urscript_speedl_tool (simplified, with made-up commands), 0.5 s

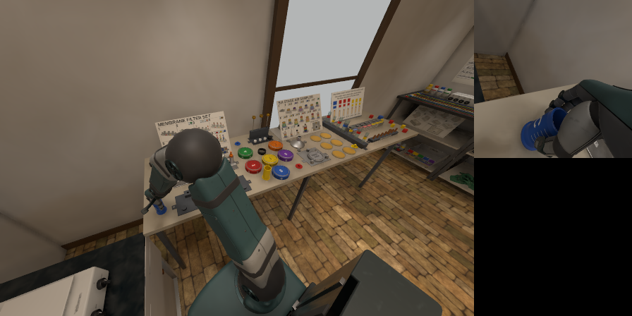R -371 651 420, 0 100 0, -80 0 59, 34, tips 16 22 124, 24 70 125, 6 72 125. Base. Head -38 41. Camera 709, 0 65 76, 100 0 0

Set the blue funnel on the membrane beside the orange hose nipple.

speedl(in_tool([-0.070, -0.002, -0.106, 0.00, 0.00, 0.15]), a=5)
rq_move(204)
set_thumb([0.000, 0.000, 0.000])
set_index([0.000, 0.000, 0.000])
set_middle([0.000, 0.000, 0.000])
set_base([0.000, 0.000, 0.000])
set_head([0.00, 0.00])
